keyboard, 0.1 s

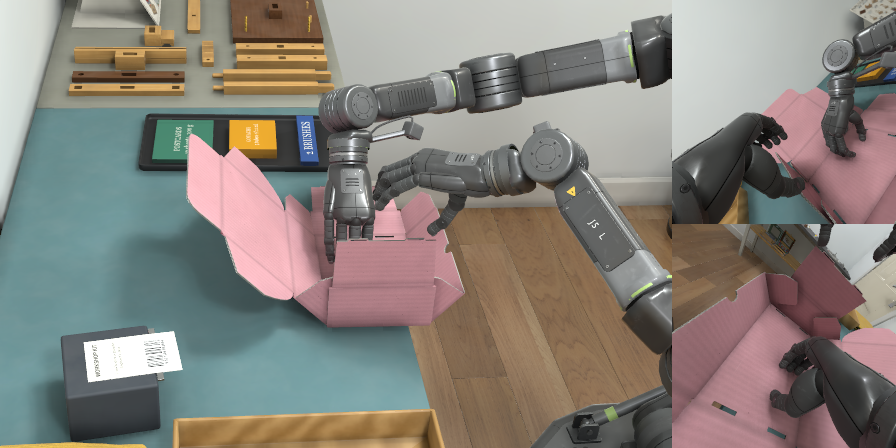R 81 925 1333, 0 100 -1, 9 0 -100, 38, tips 16 23 123, 21 74 125, 4 76 125, -12 78 122, -27 80 109. L 140 758 1197, -42 90 14, 84 45 -30, 63, tips 18 -5 124, 21 -84 125, 4 -83 125, -12 -84 121, -28 -86 109. Base. Camera 1722, 3 55 84, 100 -5 0

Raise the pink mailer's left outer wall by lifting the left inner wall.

R> r18 w3 e2 z8 index 0 1 0 middle 0 1 0 little 0 1 0 L> a4 f3 w2 k1 e3 l2 x11 thumb 0 -8 0 index 0 3 0 middle 0 1 0
